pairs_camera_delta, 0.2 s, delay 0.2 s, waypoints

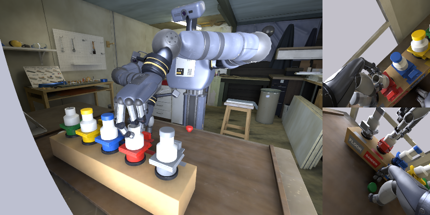R -59 125 529, 0 96 29, -36 27 -89, 45, tips 15 16 125, 23 77 126, 6 76 126, -10 40 66, -22 39 59. L -68 53 351, 0 96 28, 66 -21 72, 20, tips 16 -24 125, 27 -59 126, 4 -60 125, -10 -43 56, -22 -42 50. Base. Camera 321, 0 -96 -29

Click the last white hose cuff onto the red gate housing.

R: position x=+0 y=+10 z=+3 grip=-8 thumb thumb_x=+0 thumb_y=+4 thumb_z=+0 index index_x=+0 index_y=-5 index_z=+0 middle middle_x=+0 middle_y=-6 middle_z=+0 ring ring_x=+0 ring_y=+0 ring_z=-1 little little_x=+0 little_y=+0 little_z=-1 | L: position x=+1 y=+1 z=+1 rotation rx=+0.6 ry=+0.0 rz=+0.1 grip=+4 thumb thumb_x=+0 thumb_y=+2 thumb_z=+0 index index_x=+0 index_y=-3 index_z=+0 middle middle_x=+0 middle_y=-3 middle_z=+0 ring ring_x=+0 ring_y=+0 ring_z=+0 little little_x=+1 little_y=+1 little_z=+1 | base forward=+0 left=+0 turn_left=+0.0
